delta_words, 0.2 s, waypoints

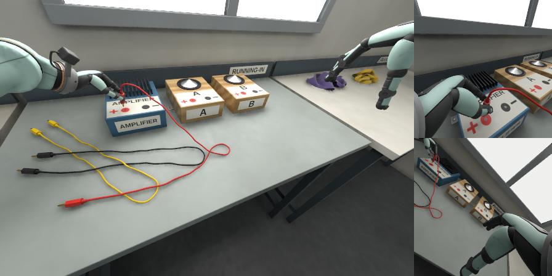R 271 101 258, 0 100 0, -28 0 96, 81, tips 13 -10 103, 18 89 104, 3 90 105. L -224 243 407, 68 71 19, 27 0 -96, 2, tips 11 -29 105, 13 -49 107, 5 -38 54. Base. Head -17 25. Camera 360, 7 69 72, 100 -10 0

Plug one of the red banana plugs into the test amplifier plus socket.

R right 0 L right 5 down 7 near 4 close 2t502487496i502512496m500500500 B500500500
